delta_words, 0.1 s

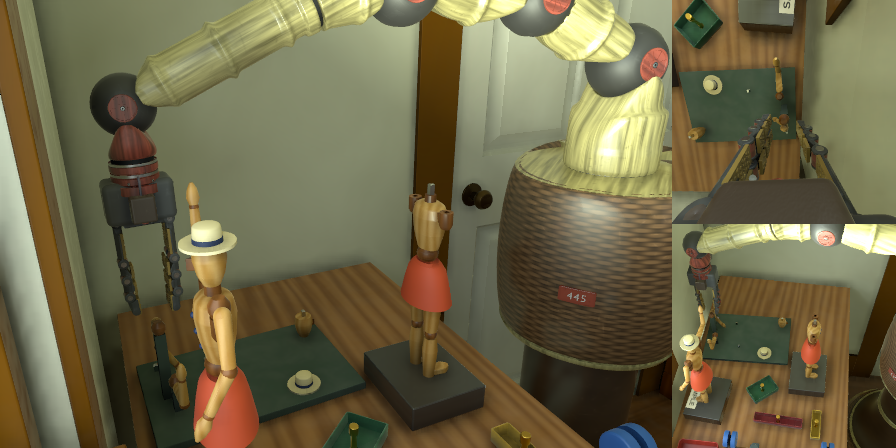R -273 387 722, 2 100 -3, -89 0 -45, 40. Base. Camera 577, 0 36 93, 100 1 0

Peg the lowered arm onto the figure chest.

R down 8 tipaway 0 B500500500
